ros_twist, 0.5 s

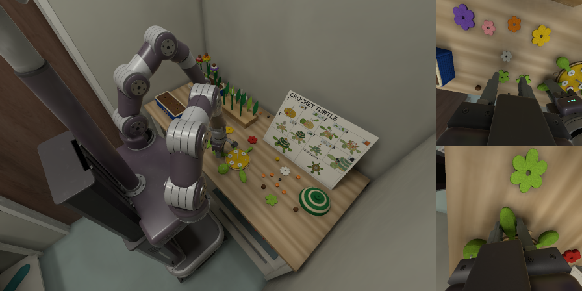R 365 31 17, 1 0 -100, 87 50 1, 33. L 419 202 121, 1 0 -100, 4 -100 0, 44. Base. Camera -6 -453 876, 37 49 -79, 76 -64 -4

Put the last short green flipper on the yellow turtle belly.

right_twist: {linear: {x: 0.000, y: 0.001, z: 0.004}, angular: {x: 0.00, y: 0.00, z: 0.00}}
right_gripper: {position: 0.044}
left_twist: {linear: {x: 0.000, y: 0.000, z: 0.000}, angular: {x: 0.00, y: 0.00, z: 0.00}}
left_gripper: {position: 0.044}
cmd_vel: {linear: {x: 0.000, y: 0.000}, angular: {z: 0.000}}
